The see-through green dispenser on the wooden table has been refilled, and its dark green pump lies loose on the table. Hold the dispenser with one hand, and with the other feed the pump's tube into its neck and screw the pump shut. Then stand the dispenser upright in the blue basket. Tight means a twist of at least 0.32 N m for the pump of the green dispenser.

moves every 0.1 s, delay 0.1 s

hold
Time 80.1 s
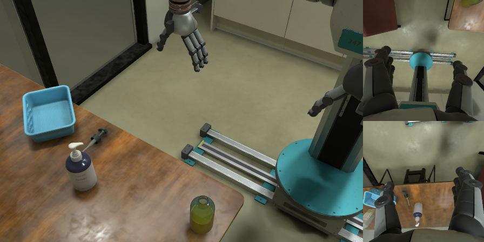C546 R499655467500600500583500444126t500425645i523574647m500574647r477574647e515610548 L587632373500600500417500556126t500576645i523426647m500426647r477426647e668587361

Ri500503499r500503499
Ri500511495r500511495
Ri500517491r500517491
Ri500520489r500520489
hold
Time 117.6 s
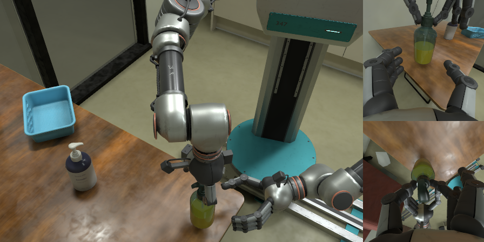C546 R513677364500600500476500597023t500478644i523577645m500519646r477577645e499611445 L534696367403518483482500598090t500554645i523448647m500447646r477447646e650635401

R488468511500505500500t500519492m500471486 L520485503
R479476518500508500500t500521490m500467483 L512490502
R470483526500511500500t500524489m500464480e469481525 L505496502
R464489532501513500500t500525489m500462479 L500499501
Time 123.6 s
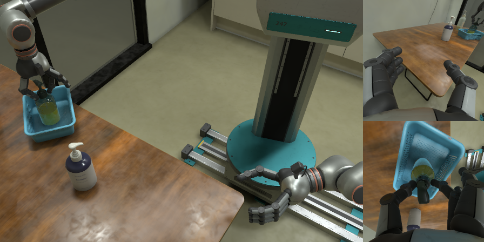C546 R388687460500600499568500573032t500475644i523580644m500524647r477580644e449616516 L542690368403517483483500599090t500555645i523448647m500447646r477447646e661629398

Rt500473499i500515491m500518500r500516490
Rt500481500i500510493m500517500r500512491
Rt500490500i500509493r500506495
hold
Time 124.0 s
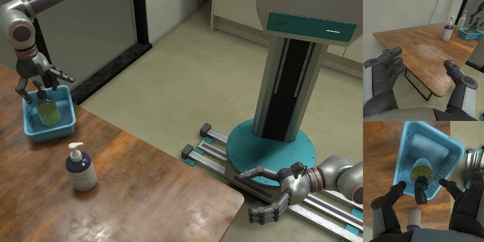C546 R388687460500600499568500573075t500451644i523596634m500544647r477597634e449616516 L542690368403517483483500599090t500555645i523448647m500447646r477447646e661629398

Rr500504496
hold
Rt500501500i500501499r500504496
Rr500504496
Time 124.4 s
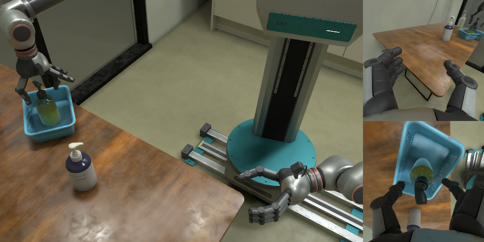C546 R388687460500600499568500573080t500450645i523602630m500548647r477598633e449616516 L542690368403517483483500599090t500555645i523448647m500447646r477447646e661629398

Rr500504496
hold
R500499500
R500498500
R500496500
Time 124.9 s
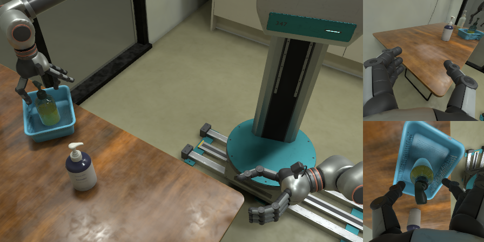C546 R388687460500600499568500573079t500450645i523602629m500548647r477598634e449616516 L542690368403517483483500599090t500555645i523448647m500447646r477447646e661629398

R500495500r500504496
R500495500
R500494500
R500494500
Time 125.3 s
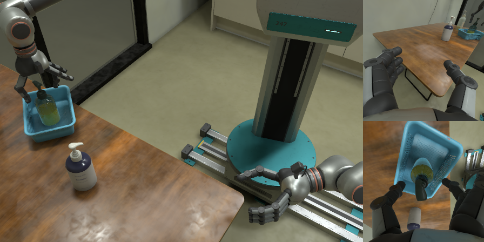C546 R388685460500600499568500573079t500450645i523602629m500548647r477597634e449616516 L542690368403517483483500599090t500555645i523448647m500447646r477447646e661629398

R500494500
R500492500r500504497
R500488500
R500479500
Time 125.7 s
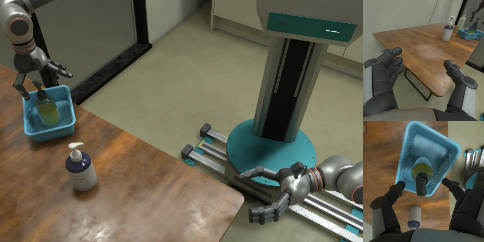C546 R388682460500600499568500573079t500450645i523602629m500548647r477597634e449614516 L542690368403517483483500599090t500555645i523448647m500447646r477447646e661629398

R500471501r500504496
R500467501
R500467500r500504497
R500475499
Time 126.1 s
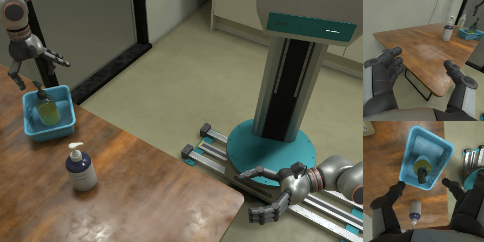C546 R388670460500600499568500573079t500450645i523602629m500548647r477599632e449610517 L542690368403517483483500599090t500555645i523448647m500447646r477447646e661629398

R500485499
R500493499r500501499
R500498500
hold
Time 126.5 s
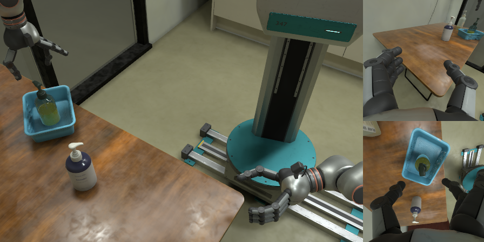C546 R388662460500600499568500573079t500450645i523602629m500548647r477603629e450607516 L542690368403517483483500599090t500555645i523448647m500447646r477447646e661629398

hold
hold
hold
hold
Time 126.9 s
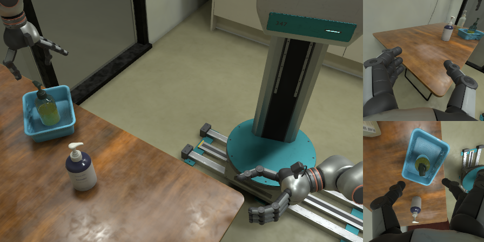C546 R388662460500600499568500573079t500450645i523602629m500548647r477602629e450607516 L542690368403517483483500599090t500555645i523448647m500447646r477447646e661629398

hold
hold
hold
hold
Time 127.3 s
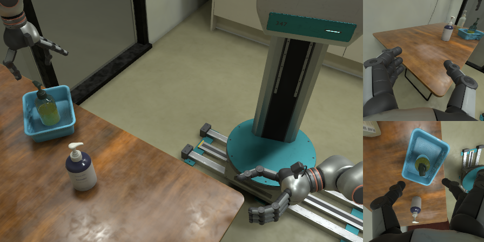C546 R388662460500600499568500573079t500450645i523602629m500548647r477602629e450607516 L542690368403517483483500599090t500555645i523448647m500447646r477447646e661629398

done
